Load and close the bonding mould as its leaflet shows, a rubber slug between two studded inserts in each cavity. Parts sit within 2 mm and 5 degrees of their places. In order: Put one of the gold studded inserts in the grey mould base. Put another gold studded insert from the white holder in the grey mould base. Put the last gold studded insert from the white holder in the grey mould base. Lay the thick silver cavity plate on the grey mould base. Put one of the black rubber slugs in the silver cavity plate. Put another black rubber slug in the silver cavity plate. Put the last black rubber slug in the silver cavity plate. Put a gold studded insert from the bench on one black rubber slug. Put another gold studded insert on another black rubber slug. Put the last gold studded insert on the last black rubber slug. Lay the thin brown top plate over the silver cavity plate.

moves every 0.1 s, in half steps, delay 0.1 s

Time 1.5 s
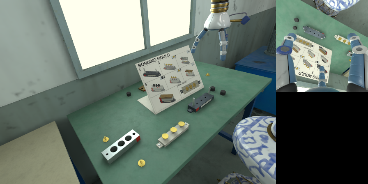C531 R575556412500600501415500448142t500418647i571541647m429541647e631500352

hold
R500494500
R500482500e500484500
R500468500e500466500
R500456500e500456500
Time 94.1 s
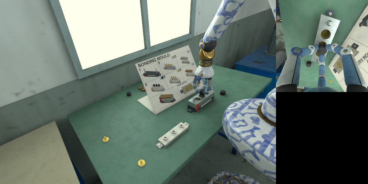C531 R576617430500600500462500592024t500480646i517510646m482510646e596487388

hold
hold
R500502500
R498506501
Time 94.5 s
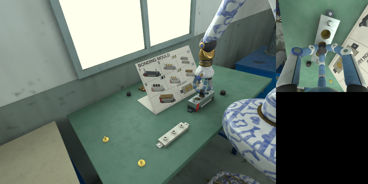C531 R576617430500600500462500592025t500480646i517510646m482510646e596487388

R498508501
R500510500
R500510500
R500510500
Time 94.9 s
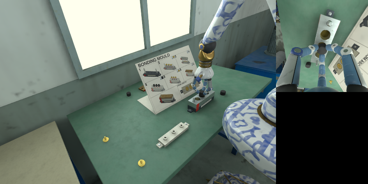C531 R576618430500600500462500592025t500480646i517510646m482510646e595488389

R500510500
R500510500
R500508500
R500498500t500505498i496497499m508496497
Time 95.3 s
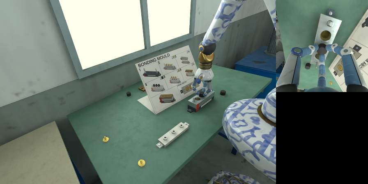C531 R576620430500600500462500592025t500480646i517510645m482510646e595489391

hold
Ri494496498
hold
hold
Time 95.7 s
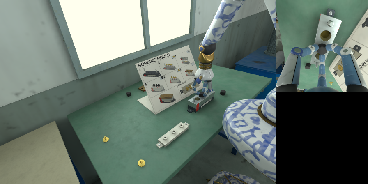C531 R576620430500600500462500592024t500480646i517510646m483510646e595489390

hold
R500490500
R500482500
R500480500t500504498i495498498m506497498
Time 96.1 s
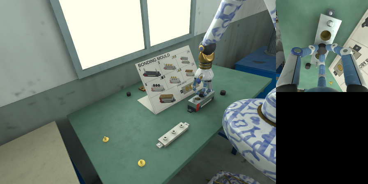C531 R576619430500600500462500592024t500480646i517510646m483510646e595488390

R500484500m505497498
R500490500
hold
hold
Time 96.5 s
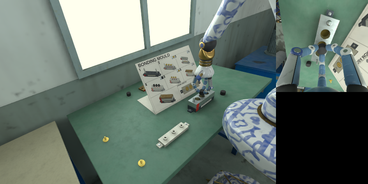C531 R576616430500600500462500592025t500480646i517510646m482511646e596487388

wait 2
R500502500
R500506500
R500508500
R500508500
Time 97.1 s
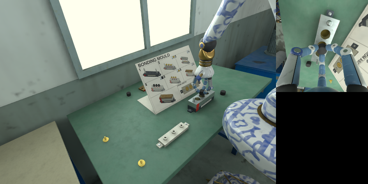C531 R576617430500600500462500592025t500480646i517510646m482511646e596487388

R500508500
R500510500
R500510500
R500510500
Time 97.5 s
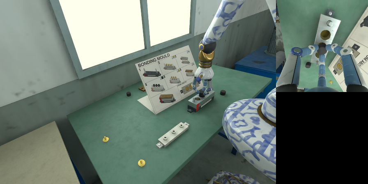C531 R576619430500600500462500592025t500480646i517510646m482511646e595488389

R500508500
R501508502
R500508500m507497497
Ri496497498
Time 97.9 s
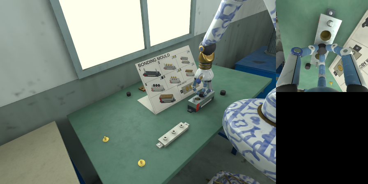C531 R576621430500600500462500592025t500480646i517511646m482511646e594489391

hold
Rm506497498
hold
R500500500t500502499i498499499m503498499
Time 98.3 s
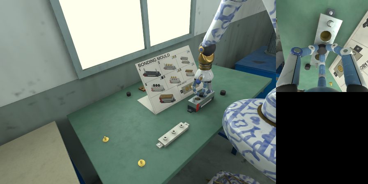C531 R576621430500600500462500592025t500480646i517510646m482511646e594489391

R500502500t500499500i499500500m500500499
Ri501500500m499500500
Rt500499500i502501500m499501500
Rt500498500i502501500m498501500
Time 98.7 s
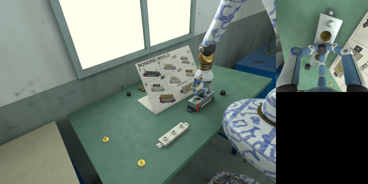C531 R576622430500600500462500592027t500479646i518511646m481511646e594489391

Rt500497500i503502500m498502500
Rt500496500i503502500m497502500
R500494500t500496500i504502500m496502500
R502478499t500491500i508504500m492504500
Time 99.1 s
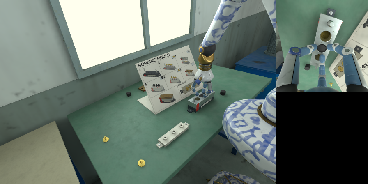C531 R576622430500600500462500592033t500476646i521513646m479513646e594489391

R507462502t500487500i512506500m488506500
R520450510500502500500
R542456521500506500500
R568472531500514500500
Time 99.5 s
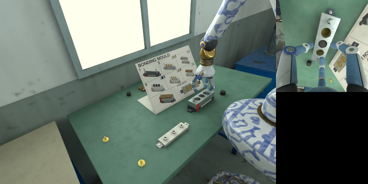C531 R578614431500600500462500593057t500463646i532518646m468518647e598486387

R588492540499518498500
R600510546499522498500
R602522545500524500500
R592528539500522500500
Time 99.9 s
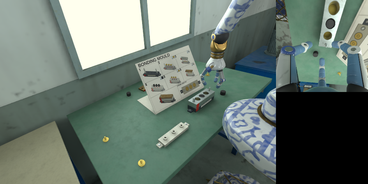C531 R595612439500600500474500597062t500462646i534519646m466520647e605485389

R577532533502516499500
R558536525502510499500
R539534517
R518530506
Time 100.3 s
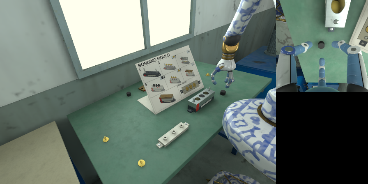C531 R612619447500600500486500599062t500462646i534519646m466520647e610490399

R504522502
R498512501
hold
R500500500500502500500
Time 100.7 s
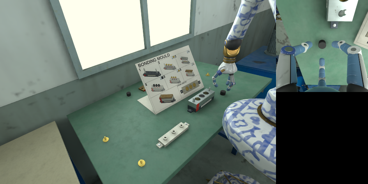C531 R615624448500600500487500599062t500462646i534519646m466520647e611493403

hold
hold
R503518500t500503500i496498500m504498500
R505536503t500509500i491495500m509495500
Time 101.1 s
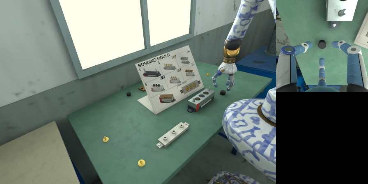C531 R615624448500600500488500599062t500462646i534519646m466520647e611493403

R505540503t500511500i490494500m510494500
R501534502t500511500i490494500m510494500
R500522500t500511500i490494500m510494500
R500512500t500511500i490495500m510494500
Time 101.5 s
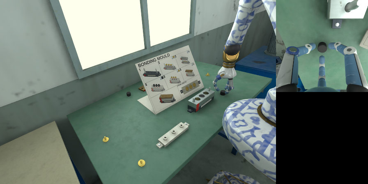C531 R615632448500600500488500599039t500473646i524513647m476514647e611497409

Rt500502500i496498499m504498499
Rt500504498i493496496m507496496
Rt500505497i492496495m508495495
Ri493496497m507496497
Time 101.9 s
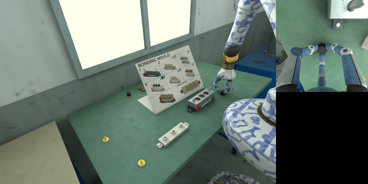C531 R615633448500600500487500599026t500479646i518510646m482510646e611498410

hold
hold
R499484498
R496464498
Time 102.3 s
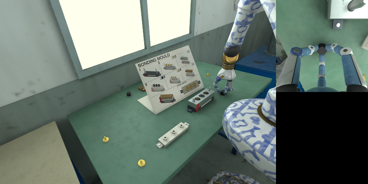C531 R615633448500600500487500599025t500480646i518509646m482510646e611498410

R485440491
R469426484
R446426474
R425432463
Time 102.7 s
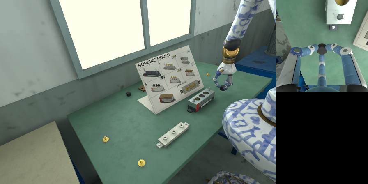C531 R612622446500600501488499599025t500480646i518509646m482510646e610491401

R410446454
R402460450
R398472448
R396482449
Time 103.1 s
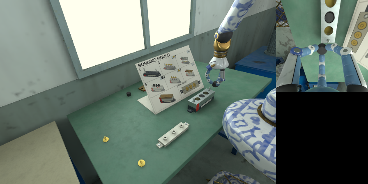C531 R594610437500600501488499599025t500480646i518509646m482510646e604484386

R404496453
R417510459
R441526470
R462538481500500500500
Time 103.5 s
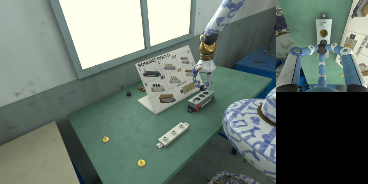C531 R573608427500600500488500599025t500480646i517509646m482510646e598483380

R484536492
R495526497
R500514500
hold
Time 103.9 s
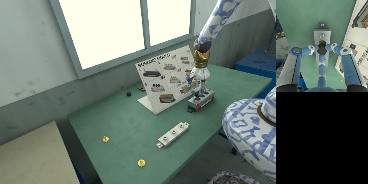C531 R568615424501600500488500599025t500480646i518509646m482510646e592486383

R500502500
hold
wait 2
R500500500
R500504500
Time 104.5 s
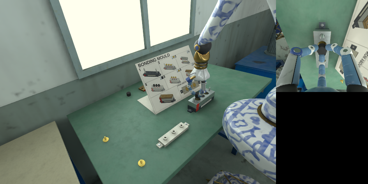C531 R568616424500600500488500599025t500480646i518509646m482510646e592487384

R500508500
R500510500
R500510500
R500508500
